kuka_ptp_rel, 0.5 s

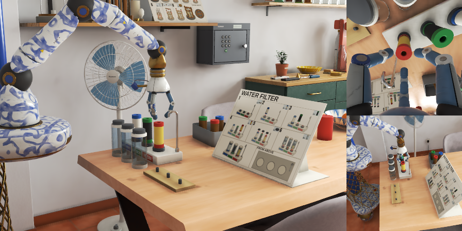R joints 3 40 30 90 -23 56 -38, 550 157 181, 1 0 -100, 31 95 0, 47, tips 0 -33 146, 27 15 146, -27 15 146. Torso joints 545. Base. Camera 671 -1497 519, -4 98 -20, 100 4 0

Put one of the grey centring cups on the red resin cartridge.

PTP_REL {A1 4.56, A2 -8.00, A3 1.37, A4 3.44, A5 4.27, A6 3.64, A7 -1.76}
GRIP(57.4)
